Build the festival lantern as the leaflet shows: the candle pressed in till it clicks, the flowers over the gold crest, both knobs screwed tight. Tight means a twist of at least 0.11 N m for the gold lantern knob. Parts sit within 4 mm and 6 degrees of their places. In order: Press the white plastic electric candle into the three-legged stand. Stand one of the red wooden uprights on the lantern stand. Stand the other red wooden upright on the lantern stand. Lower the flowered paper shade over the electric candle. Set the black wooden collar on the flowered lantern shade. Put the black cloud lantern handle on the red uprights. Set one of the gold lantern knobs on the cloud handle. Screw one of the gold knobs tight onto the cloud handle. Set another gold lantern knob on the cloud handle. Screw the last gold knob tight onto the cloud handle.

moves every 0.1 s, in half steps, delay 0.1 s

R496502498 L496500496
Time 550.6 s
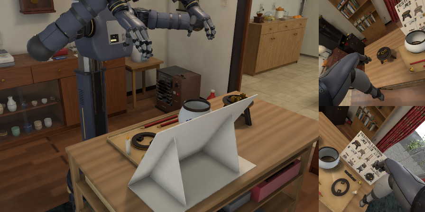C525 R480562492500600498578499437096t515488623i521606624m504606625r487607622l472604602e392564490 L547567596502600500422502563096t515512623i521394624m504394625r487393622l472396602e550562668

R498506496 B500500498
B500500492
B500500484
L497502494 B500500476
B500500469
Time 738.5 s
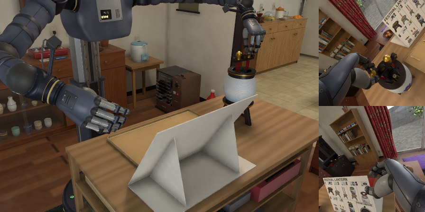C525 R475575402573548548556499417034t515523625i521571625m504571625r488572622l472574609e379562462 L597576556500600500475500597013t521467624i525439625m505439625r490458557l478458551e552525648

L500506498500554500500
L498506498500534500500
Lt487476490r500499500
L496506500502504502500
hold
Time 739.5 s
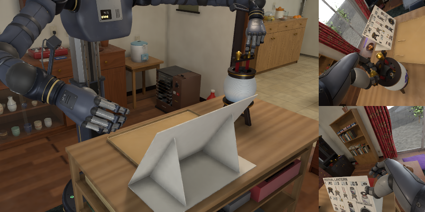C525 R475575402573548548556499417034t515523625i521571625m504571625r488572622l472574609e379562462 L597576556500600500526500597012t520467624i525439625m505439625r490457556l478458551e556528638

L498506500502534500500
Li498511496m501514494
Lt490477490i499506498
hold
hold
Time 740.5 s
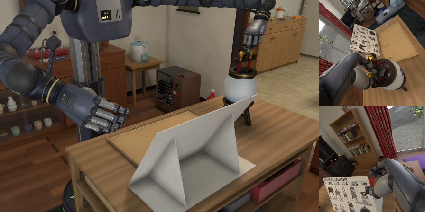C525 R475575402573548548556499417034t515523625i521571625m504571625r488572622l472574609e379562462 L597577556500600499563501578000t510458621i523448622m506441625r490457556l478458551e559529626

L500502496502534500500t509488496
Li500502500m499508497
Lt504509505i502494504m500500502r500503510l501503509
Lt503506505i501496504m500502502
Lt503504504i501499503m500503501
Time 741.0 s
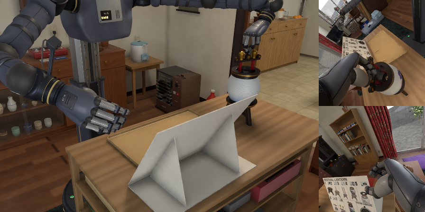C525 R475576402573548548556499417034t515523625i521571625m504571625r488572622l472574609e379562462 L597577556500600500580500559000t512453621i523449623m506444624r490458558l479459552e560529617

Lt501499501i500504500m500504501
Lt501493498i499505498m500502499l500499500
Lt502483493i498509496m499507496r500500497l500500498 B500500500
Lt502486495i499506498m500505497l501500497
Lt501496499i500502500m500501500r500500497l501500497
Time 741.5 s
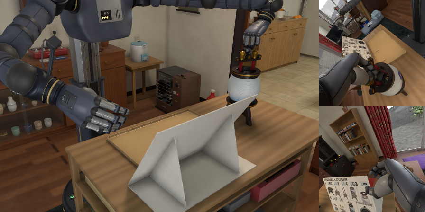C525 R475576402573548548556499417034t515523625i521571625m504571625r488572622l472574609e379562462 L597577556500600500580500559000t515457624i523449625m506449624r490460566l479461559e560529617

Lr500500497l501500497
Lr500500497
L498502500r500499498l500499498
L496502502
L494498505
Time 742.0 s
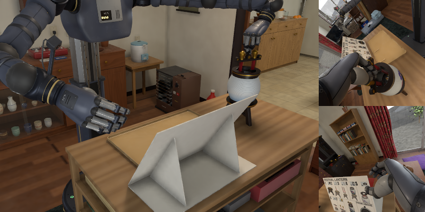C525 R476575402573548548556499417034t515523625i521571625m504571625r488572622l472574609e379562462 L597577556500600500580500559000t515457625i524449626m506449625r490460561l479461555e560529617

L492496505r500499500
L492488505
L494480505
L498472502
L502468498
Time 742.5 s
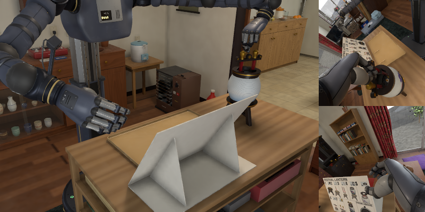C525 R476576402573548549556499417034t515523625i521571625m504571625r488572622l472574609e379562462 L596574557500600500580500559000t515457625i524449626m506449625r490459560l479460555e560528620

L504474496
L502488498
hold
hold
L510504497
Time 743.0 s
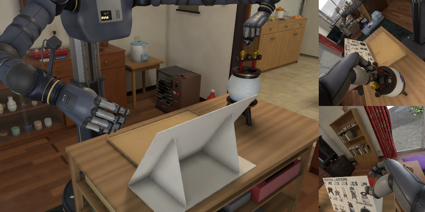C525 R476576402573548548556499417034t515523625i521571625m504571625r488572622l472574609e379562462 L596568557500600500580500559000t515457625i524449626m506449625r490459560l479460555e560526619

L517506494t500502499i500496500m500496500r500500501l500500501
L521506492t500512500i501488500m500488500r500500502l500501502
L521506492t501516500i501484501m500486500r500500504l501502503
L519506492t500518500i500485500m500484500l500501503
L515504494500502498500i499490500
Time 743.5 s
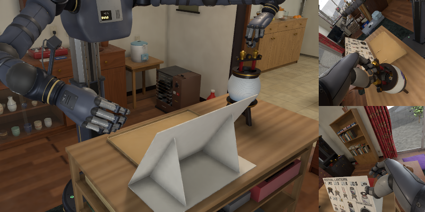C525 R476576402573548548556499417034t515523625i521571625m504571625r488572622l472574609e379562462 L600569555499600500580500560012t515466624i525439626m506439625r490459563l479461556e560526612

L514504495r500500502
L510504497l500500501
L506502497500500500500r500501501
hold
hold
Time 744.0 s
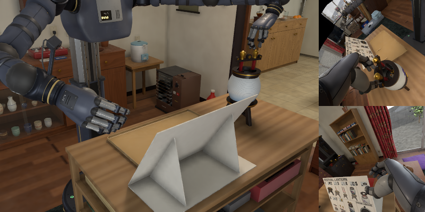C525 R476576402573548548556499417034t515523625i521571625m504571625r488572622l472574609e379562462 L604570554500600500581500559033t515477624i524429626m506429625r490459566l478462559e560525606

hold
hold
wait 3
L500526502t500496501i500506500m500504501
L500548502
L500538500t500496500i500507499m500504500
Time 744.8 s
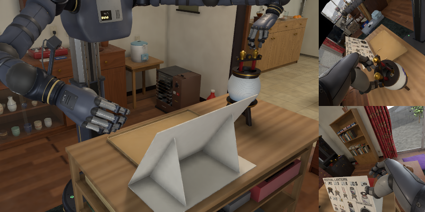C525 R476576402573548548556499417034t515523625i521571625m504571625r488572622l472574609e379562462 L604571554500600500581500559032t515477624i524430626m506429625r490460566l478462559e560526606

Lt500494500i500507500m500506500
L500502500t500494500i500506500m500506500
Li500503500m500505500
Lt500501499i500500499m500506499
Lt500496499i500504499m500502499
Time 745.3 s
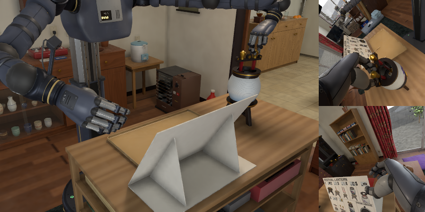C525 R476576402573548548556499417034t515523625i521571625m504571625r488572622l472574609e379562462 L604576554500600500581500559019t515472625i524438626m506437626r490460566l478462559e560528605

L499504506t500490497i499507498m500503498r500500499l500499500
L497504510t501485496i499508498m500503498r500500497l501499498
L497502508m500504498l501499497
Lt501487497r500500497
Lr500500497l501500498
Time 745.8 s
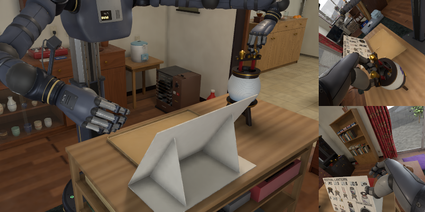C525 R476576402573548548556499417034t515523625i521571625m504571625r488572622l472574609e379562462 L604576556500600500581500559017t515470624i524439626m506438625r490460563l479461557e560529608

L500502500r500500497l500500498
Lt501490498i499506499m500504499r500500498
Lt500497499i500502499m500501499r500500501l500500501
L500500500t500501500i500499500m500499500
L500498500t500502500i500498500m500498500
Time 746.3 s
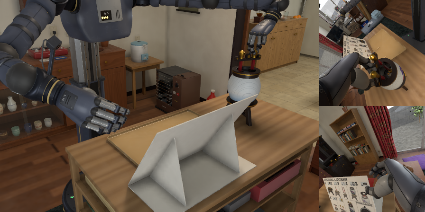C525 R476576402573548548556499417034t515523625i521571625m504571625r488572622l472574609e379562462 L604576556500600500581500559018t515471625i525439626m506438625r490460561l479460555e560529608

L500494500t500503500i500497500m500497500
L500490500t500504500i500496500m500496500
L500488500t500506500i499491500m500493500r500500502l500500502
Lt500504499i499493499
Lm500496500
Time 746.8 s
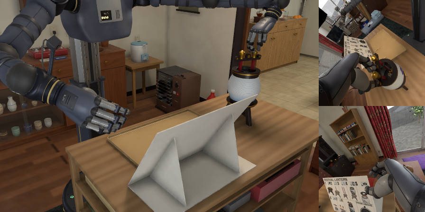C525 R476576402573548548556499417034t515523625i521571625m504571625r488572622l472574609e379562462 L604573556500600500581500559030t515477625i524431626m506432625r491460563l479461557e560528608

L500502500i500499500r500500502l500500502
hold
L498498500t500504500i500496500m500495500
L498480502500494500500t500513501i500487500m500487500
L503462508500484500500e503474528
L511456527500464500500
